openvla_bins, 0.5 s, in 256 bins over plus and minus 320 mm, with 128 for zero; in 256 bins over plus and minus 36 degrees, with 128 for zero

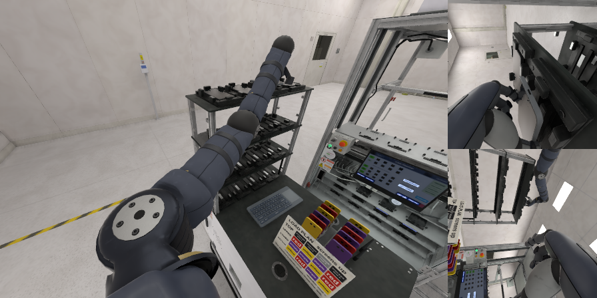R 406 416 233, 63 -19 75, -53 -82 23, 71, tips 15 -12 123, 15 106 123, 6 43 74, -10 40 66, -21 39 60. L 207 -327 721, -42 14 90, -84 31 -44, 47, tips 16 -5 125, 15 -88 126, 6 -45 63, -10 -43 56, -22 -42 51. Base. Head 57 34. Camera 818, 0 -82 -57

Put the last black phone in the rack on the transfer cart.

128 128 128 128 128 128 189 128 128 128 128 128 128 128 128 128 128 128 128 128 128 128 128 134 133 128 128 128 87 128 128 128 128 128 128 128 128 128 128 128 128 128 128 128 128 128 128 128 128
